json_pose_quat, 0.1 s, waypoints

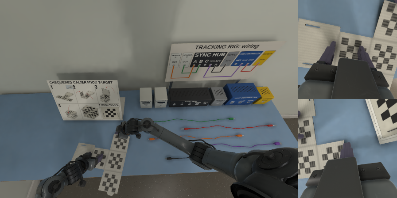R 520 -16 30, 41 41 -82, 71 -70 0, 0. L 484 164 19, 32 -32 -89, -70 -71 0, 66. Base. Camera 215 -40 844, 41 -31 -86, -60 -80 0
{"right": {"position": [0.520, -0.016, 0.030], "rotation": [0.114, -0.880, -0.367, -0.280], "gripper": 0.000}, "left": {"position": [0.484, 0.164, 0.019], "rotation": [0.090, 0.899, -0.370, 0.216], "gripper": 0.066}, "base": [0.000, 0.000, 0.000]}

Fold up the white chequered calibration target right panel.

{"right": {"position": [0.512, -0.011, 0.050], "rotation": [0.112, -0.882, -0.364, -0.277]}, "left": {"position": [0.483, 0.164, 0.013], "rotation": [0.087, 0.898, -0.374, 0.217]}, "base": [0.000, 0.000, -0.001]}
